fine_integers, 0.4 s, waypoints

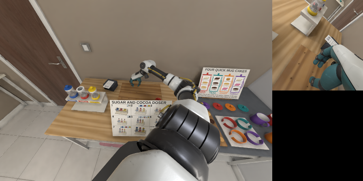R 434 -508 197, 0 0 -100, 82 57 0, 31, tips 15 24 124, 24 70 126, 7 70 126, -10 40 66, -21 39 60. Base. Head -49 47. Camera 43 -67 757, 45 -51 -73, -75 -66 0
43354,-50775,19735,-14487,-27822,7,3149,1517,2350,12436,2388,7013,12564,657,6985,12552,-982,4039,6594,-2141,3910,5973,0,0,0,-8541,8175

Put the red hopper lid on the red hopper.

34087,-60393,12832,-12428,-28821,17,3197,1524,2258,12445,2388,7030,12567,655,6990,12549,-988,4036,6530,-2121,3912,5985,-5,-2,0,-8539,8175
